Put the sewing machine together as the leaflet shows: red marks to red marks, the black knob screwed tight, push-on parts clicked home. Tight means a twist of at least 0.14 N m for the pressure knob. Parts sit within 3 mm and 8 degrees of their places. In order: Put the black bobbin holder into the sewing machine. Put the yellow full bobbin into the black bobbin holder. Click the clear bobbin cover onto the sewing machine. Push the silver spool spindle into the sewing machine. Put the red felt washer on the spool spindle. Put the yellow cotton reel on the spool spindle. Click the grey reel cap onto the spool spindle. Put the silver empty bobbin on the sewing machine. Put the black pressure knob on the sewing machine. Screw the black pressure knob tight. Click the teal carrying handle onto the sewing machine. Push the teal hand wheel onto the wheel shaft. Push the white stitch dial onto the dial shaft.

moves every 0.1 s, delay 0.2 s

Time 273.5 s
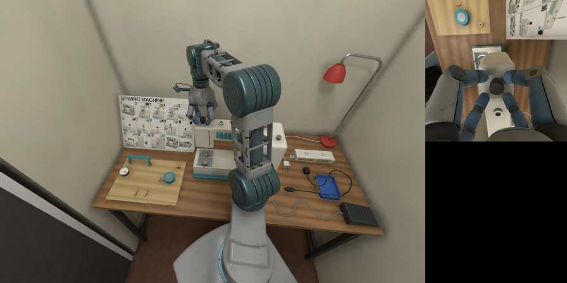C548 R489625400500600500574499568043t500469657i531500657m500531658r469500657e519552334 E474547

R500500500499446500500
R500500500500445500500e507503504
R500500500500445500500
R501500500500446500500
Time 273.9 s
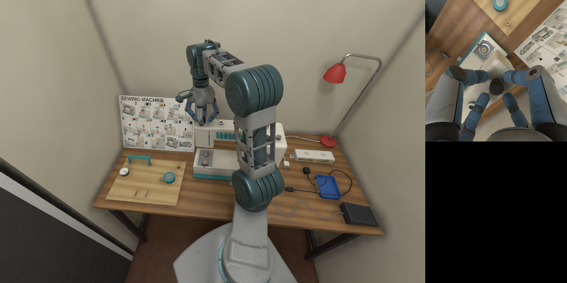C548 R489625400500600500493500600043t500469657i531500657m500531658r469500657e522553336 E474547

R499500500500446500500
R500500500500446500500
R500500500500446500500
R500500500500446500500
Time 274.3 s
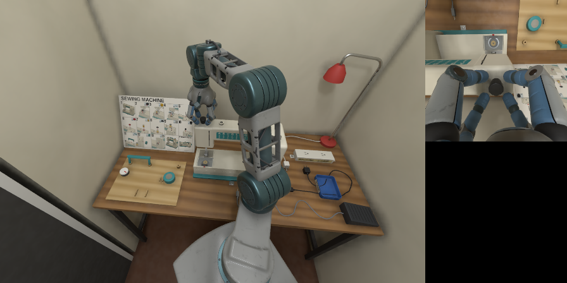C548 R489625400500600500430500571043t500469657i531500657m500531658r469500657e523553336 E474547

R500500500500446500500
R500500500500446500500
R500500500500446500500
R500500500500446500500
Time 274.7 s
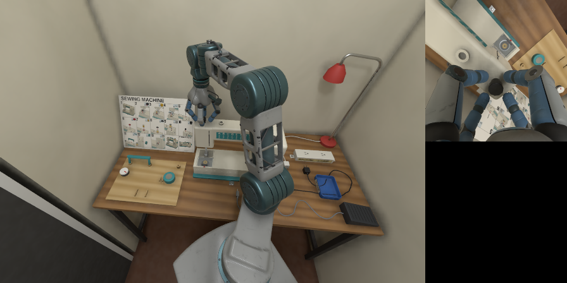C548 R489625400500600500401500490043t500469657i531500657m500531658r469500657e524554337 E474547

R500500500500457500500t500501500i498500500m500497499r502500500
R500501500500479500500t500505498i492500497m500491496r508500497
Rt500502499i497500499m500496498r503500499
Rt500505498i493500497m500492497r507500497
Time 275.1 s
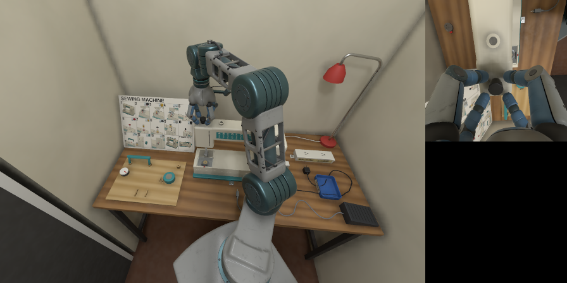C548 R489625400500600500422500437041t500469657i530500657m500530657r470500657e525555337 E474547

Rt500499501i501500501m500501501r500500501
Rt500502500i496500499m500497500r504500499
Rt500501502i500500503m500501503r500500503
Rt500502501m500500502r501500502
Rt500503501i499500502m500499502r501500502
Rt500505500i496500500m500496500r504500500
Rt500505500i494500500m500495500r505500500
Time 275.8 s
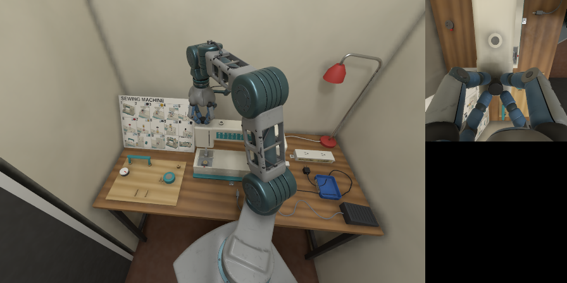C548 R489625400500600500422500437031t500474657i524500657m500524657r476500657e525555337 E474547

Rt500505500i495500500m500495500r501500500
Rt500501499i498500499m500498499r503500499
Rt500506497i491500495m500491495r510500495
Rt500510495i485500492m500485492r517500492
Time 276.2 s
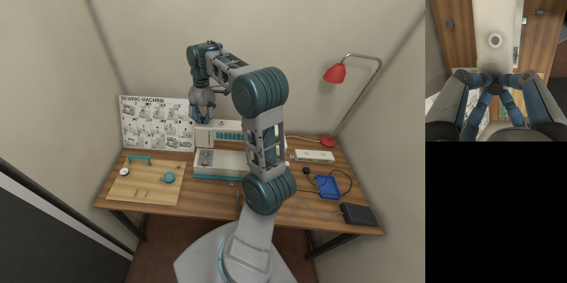C548 R489625400500600500422500437024t500478658i521500658m500521658r477500658e525555337 E474547

Rt500508496i488500494m500488494r514500493
hold
hold
Rr513500494
hold
R500500500
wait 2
R500501500500521500500e501502500
R500501500500543500500
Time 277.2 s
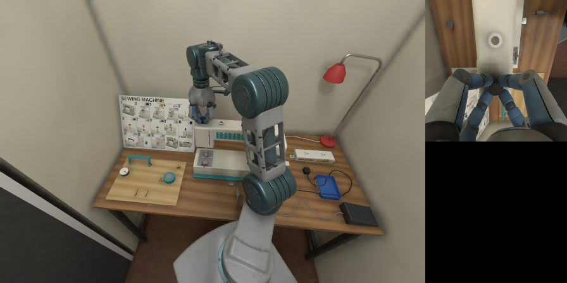C548 R489625400500600500422500437022t500479657i520500657m500520657r479500657e525555337 E474547

R500500500500552500500t500508497i487500494m500488494r514500494
R500500500500553500500t500509496i486500493m500486493r516500492
R501500500500553500500t500511495i484500492m500484492r518500491
R501500500500553500500i483500491m500483491
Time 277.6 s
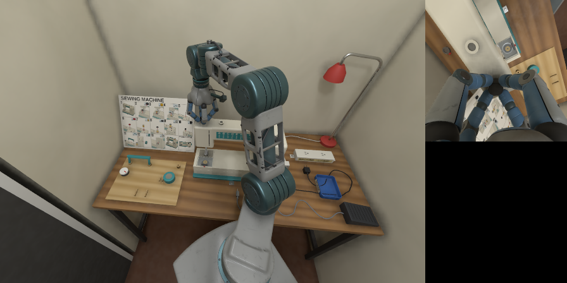C548 R489625400500600500400500490022t500479657i520500657m500520657r479500657e525554337 E474547

R501500499499553500500r519500491e499499500
R501500499499553500500
R501500499500553500500
R501500499500554500500
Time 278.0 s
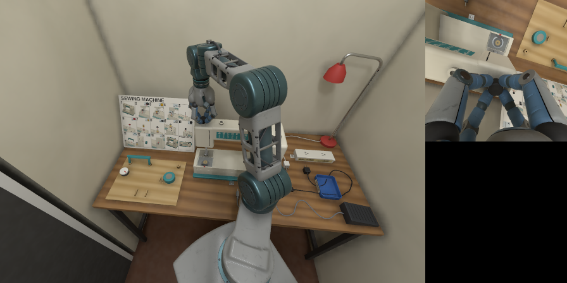C548 R489625400500600500429500570021t500479657i520500657m500520657r479500657e523553336 E474547

R501500499499553500500
R501500499499553500500e499499500
R501500499500553500500
R501500499500553500500
